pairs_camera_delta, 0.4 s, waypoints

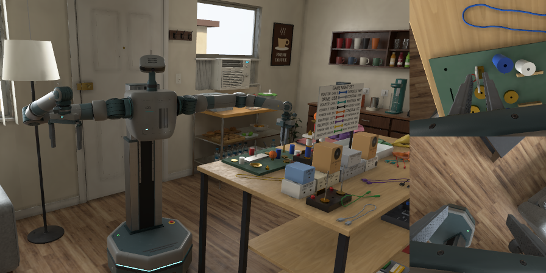R -686 48 1696, -3 97 24, -99 -7 15, 128. L 571 41 2462, -3 97 24, 64 21 -74, 22. Base. Camera 712, 3 -97 -24

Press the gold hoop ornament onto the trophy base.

R: position x=+0 y=+0 z=+0 rotation rx=+0.3 ry=-0.2 rz=-0.4 | L: position x=+0 y=+1 z=+0 rotation rx=+0.1 ry=+0.1 rz=-0.3 grip=-22 | base forward=+0 left=+0 turn_left=+0.0
